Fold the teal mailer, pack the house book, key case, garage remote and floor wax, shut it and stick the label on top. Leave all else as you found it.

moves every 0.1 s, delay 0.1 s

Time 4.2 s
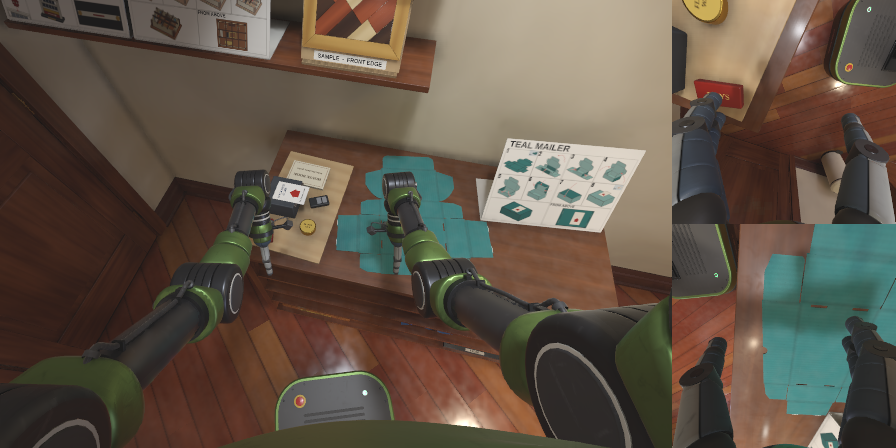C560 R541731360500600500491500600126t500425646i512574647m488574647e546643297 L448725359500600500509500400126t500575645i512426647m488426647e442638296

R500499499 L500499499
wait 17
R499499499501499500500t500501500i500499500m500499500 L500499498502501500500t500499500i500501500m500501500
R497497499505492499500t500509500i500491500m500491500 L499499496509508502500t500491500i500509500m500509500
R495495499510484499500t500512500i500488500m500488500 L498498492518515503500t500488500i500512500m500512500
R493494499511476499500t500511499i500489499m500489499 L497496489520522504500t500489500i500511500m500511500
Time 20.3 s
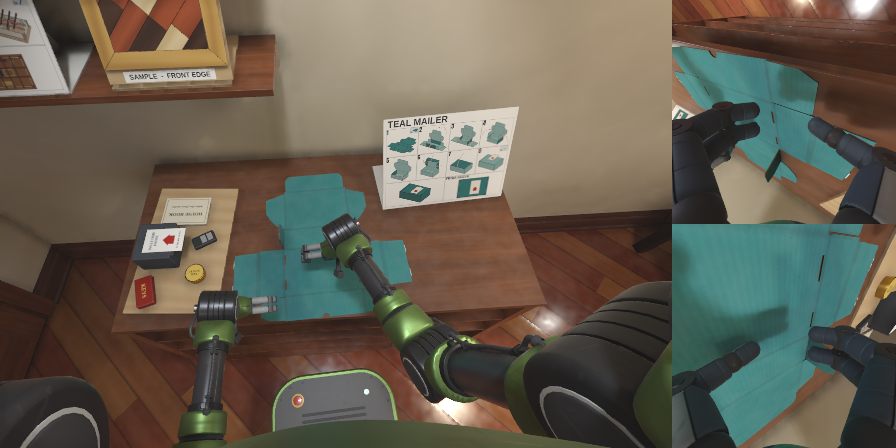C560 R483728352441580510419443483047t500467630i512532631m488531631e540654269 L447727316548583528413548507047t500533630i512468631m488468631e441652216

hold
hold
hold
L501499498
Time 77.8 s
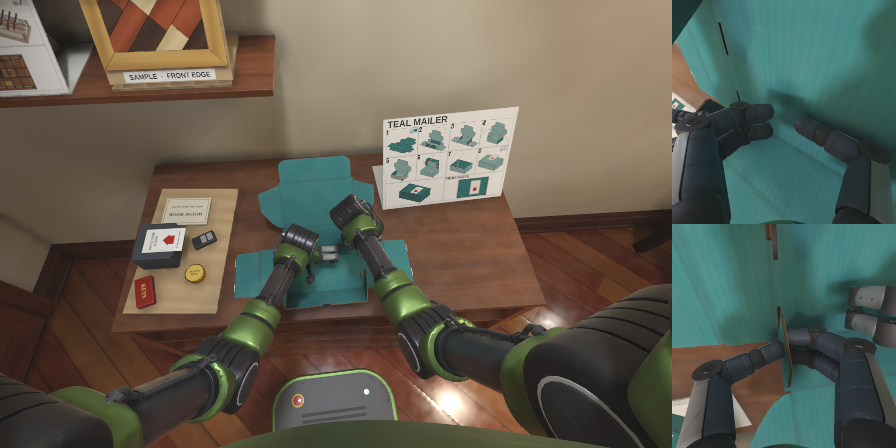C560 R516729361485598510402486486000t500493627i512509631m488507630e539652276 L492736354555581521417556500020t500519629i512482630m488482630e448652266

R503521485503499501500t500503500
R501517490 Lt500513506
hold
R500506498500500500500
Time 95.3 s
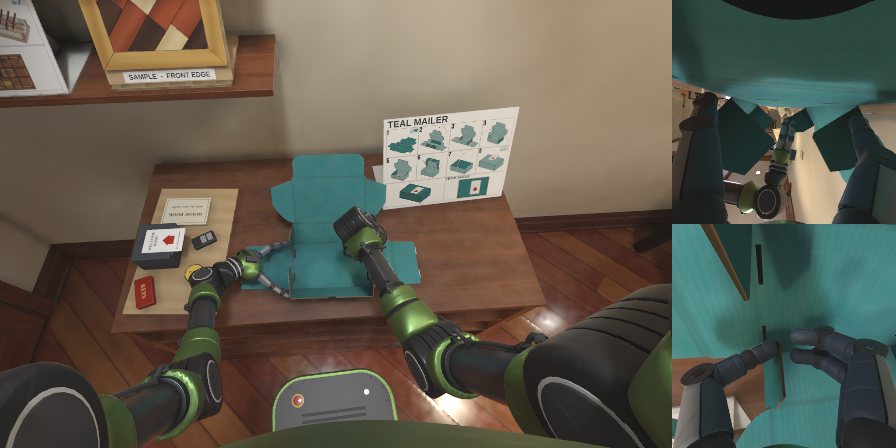C560 R517728357484598512402486485018t500482629i512517629m488516630e542654269 L461733346588547506493500600126t500582641i512422646m488411639e434654259

R531471501502500504500m500509500
R544480501503500507500t500499500 Lm500502501
R550487503504500509500
R551497502504501509500
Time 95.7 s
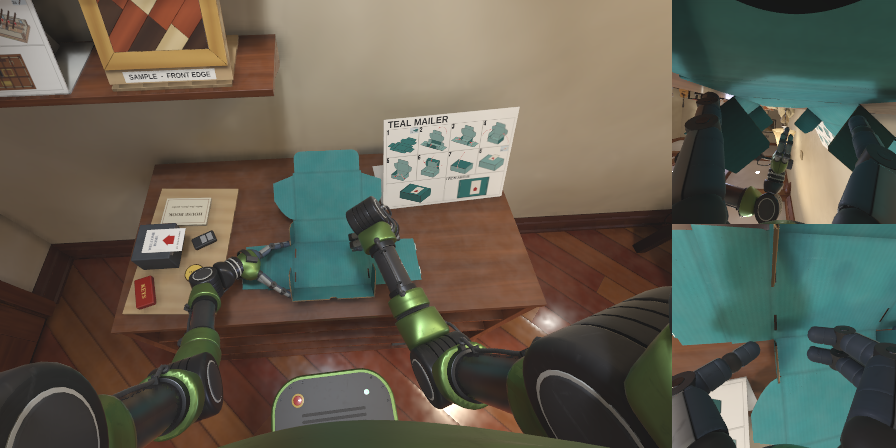C560 R525718357480597514403483485047t500467630i512531630m488531631e545655265 L461733346588547506493500600126t500582641i512423647m488414641e434654259

R549506502504501508500
R545517500503501505500
R541525498502501502500
R537531495501501499500
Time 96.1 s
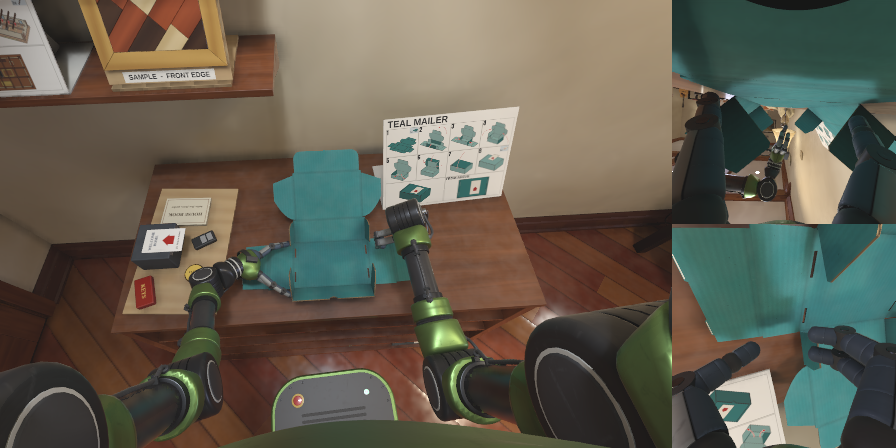C560 R541719358471594518405474485047t500467629i512531630m488532631e548655259 L461733346588547506493500600126t500582641i512423647m488414641e434654259

R534533493500501496500
R523525494
hold
R504504498500501499500
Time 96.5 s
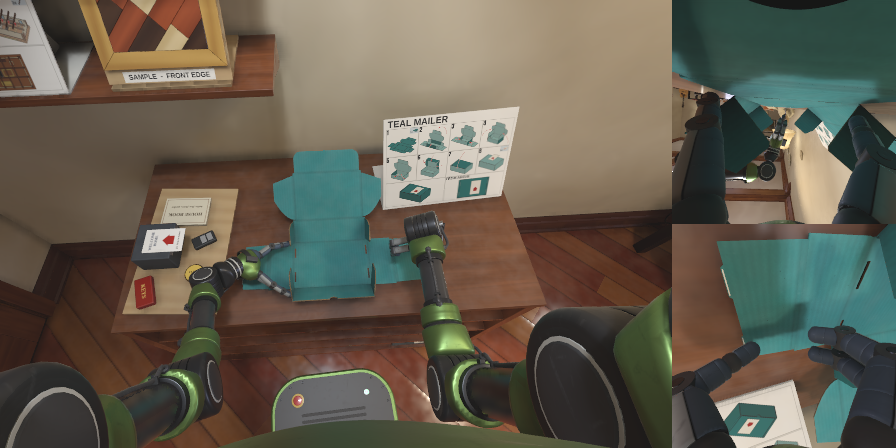C560 R552729356473595518404476485047t500467629i512531630m488532631e549655258 L461733346588547506493500600126t500582641i512423647m488414641e434654259

R501500499
hold
hold
hold
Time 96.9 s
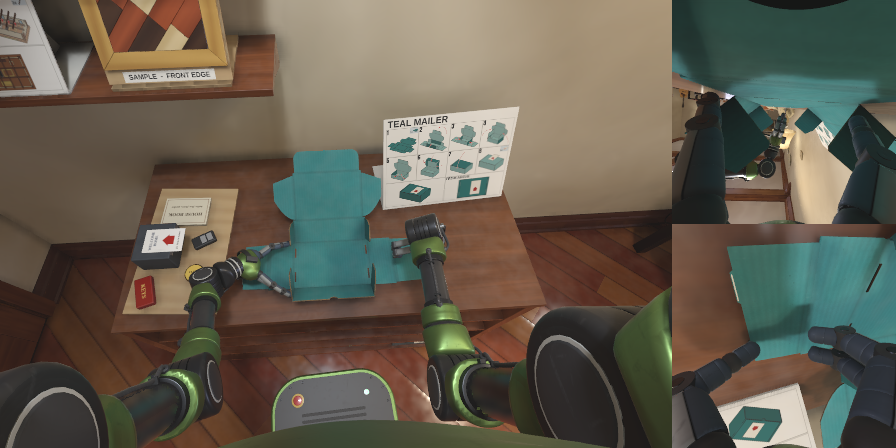C560 R553730356474595518404476486047t500467629i512531630m488532631e549655258 L461733346588547506493500600126t500582641i512423647m488414641e434654259

R499482499t500504500i500496500m500496500 L497495499500500501500t500504498i500494494m500501499
R496466500t500505500i500495500m500495500 L493490497500499501500t500513492i500484487m500493493
R487458501t500505500i500495500m500495500 L491488495500498502500i500484487m500491492
R476463502499500501500t500505500i500495500m500495500 L491490493499496503500m500492494
R461474503t500505500i500495500m500495500 L491493491499494506500i500494496
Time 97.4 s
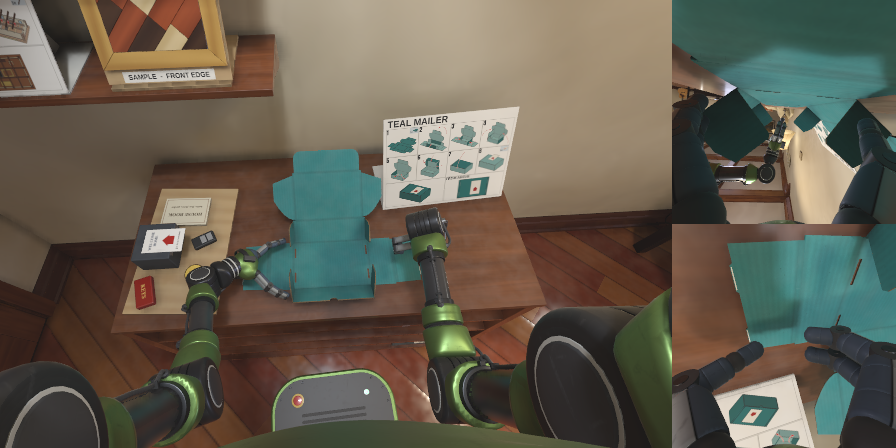C560 R552722356474595518404477486039t500472629i512527630m488527631e549656257 L459731345588548507492500600126t500591635i512412638m488410637e434654256

R450483506499500502500t500502500i500499500m500498500 L492497489499492508500
R440491507499500502500t500507497i500495498m500494498 L494502486498491509500
R436493508499501503500t500503499i500498499m500498499 L497505485498490510500
R433493508499501503500t500507497i500495498m500495498 L500509485498490510500
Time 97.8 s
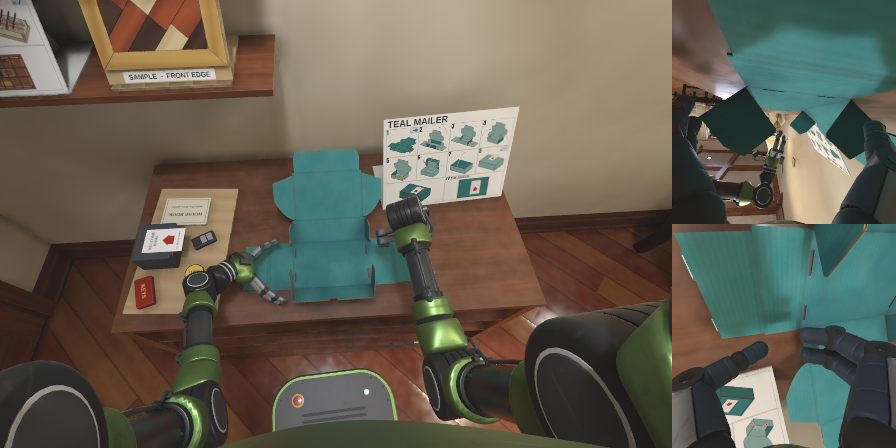C560 R537715358473595518404475487029t500477629i512523630m488523630e548655261 L457730342583555513484501599126t500594633i512406634m488407634e437656247

R433490509499502503500t500498502i500501501m500501501 L502509486498490510500
R433489509499502503500 L502507490
R433488509499502503500
R433488509499501503500i500501501
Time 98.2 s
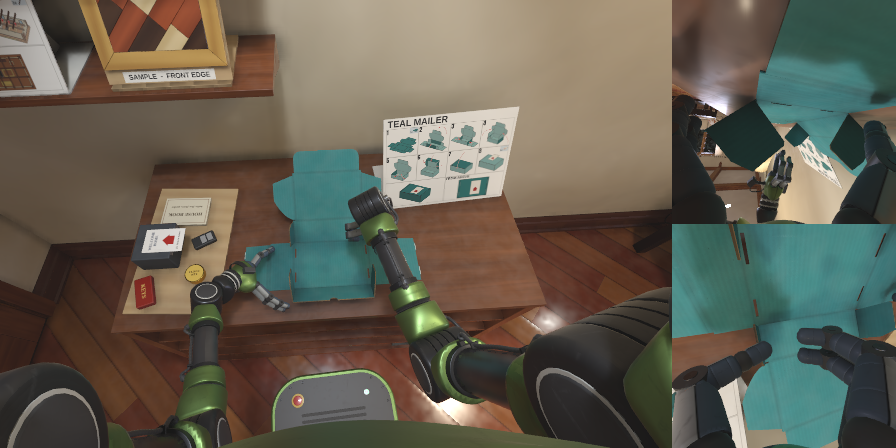C560 R515713362471594517404473489026t500479629i512521630m488521630e543654269 L456733338575564520473501596126t500594633i512406634m488407634e441656237

R434489509499501503500
R435490508498500503500
R437492508498500503500
R441495507499499503500
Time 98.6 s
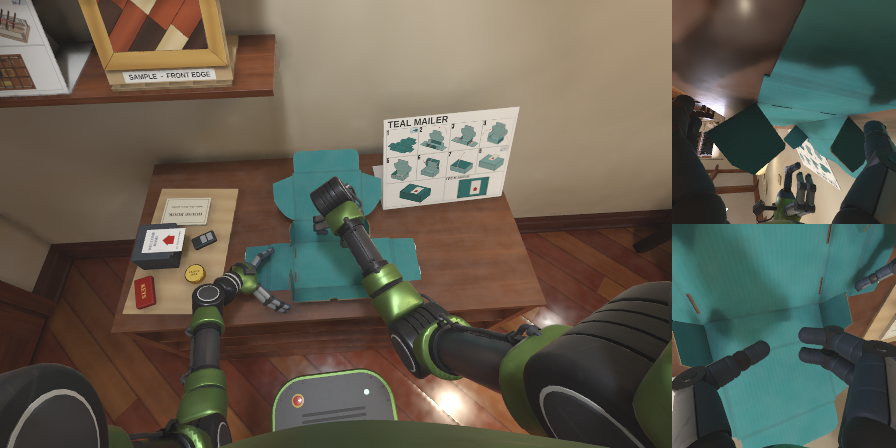C560 R493709366469593517405470491028t500477630i512522631m488522630e535650278 L457733338574564521473500596126t500594633i512406634m488407634e441656236

R446500507
R454508506500499502500
R463514506
R477512504
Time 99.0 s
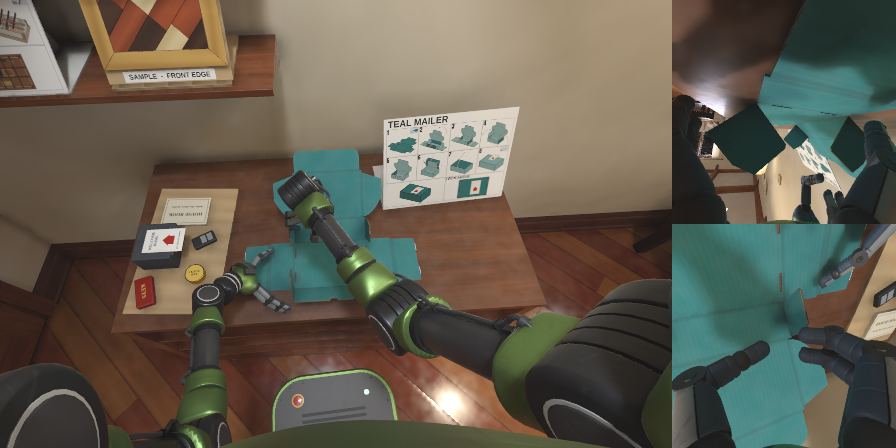C560 R474709369466593516406468490028t500477630i512522631m488522630e525645287 L457733338574564521473500596126t500594633i512406634m488407634e441656236

R489507502500500501500
hold
hold
hold
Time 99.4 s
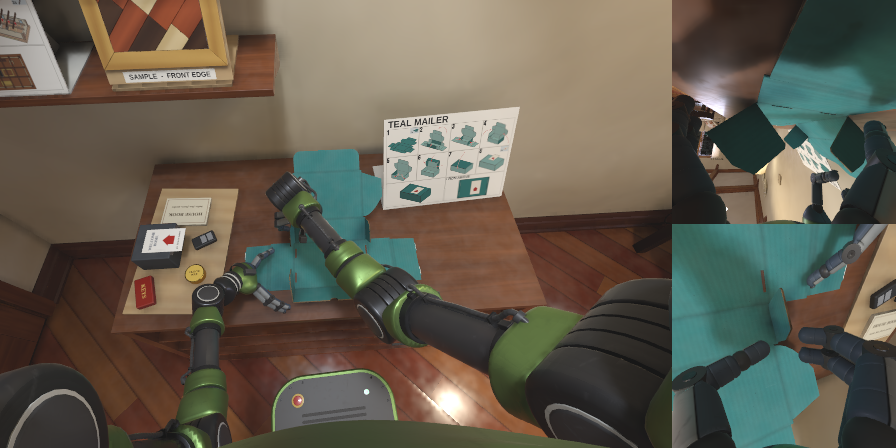C560 R468713370466593515406467490028t500477630i512522631m488522630e521642290 L457733338574564521473500596126t500594633i512406634m488407634e441656236

R501499499
hold
hold
R501498499
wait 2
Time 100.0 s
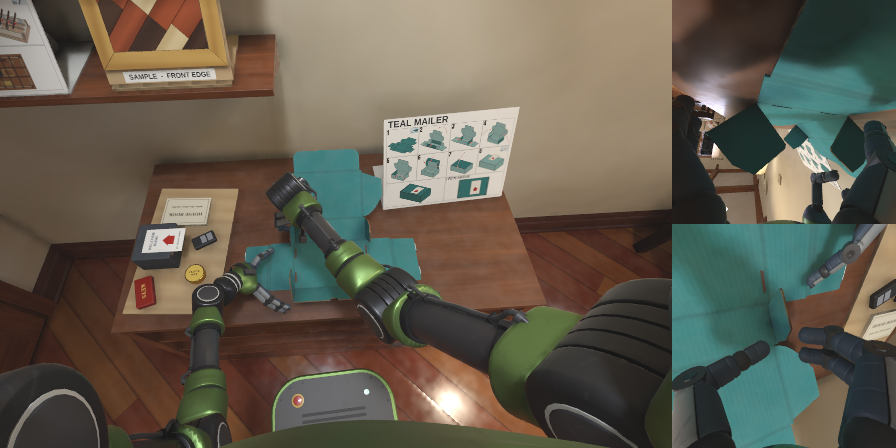C560 R468713370465593515406466490028t500477630i512522631m488522630e521642290 L457733338574564521473500596126t500594633i512406634m488407634e441656236

hold
R494506501 L505503499
R487513503 L509505499
R486521503 L512506500
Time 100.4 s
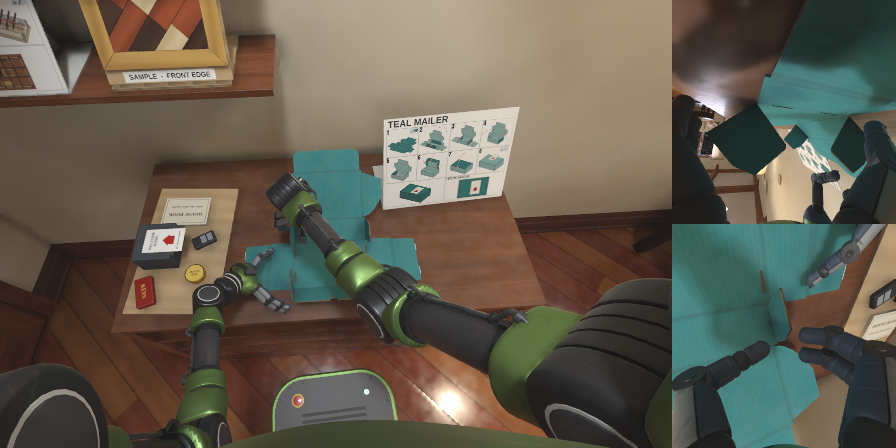C560 R467713370465593515406466490028t500477630i512522631m488522630e521642291 L457734338574564521473500596126t500594633i512406634m488407634e441656236

R490524502 L512505501
R496524500 L512503501
R499521500 L512501501
R501513499
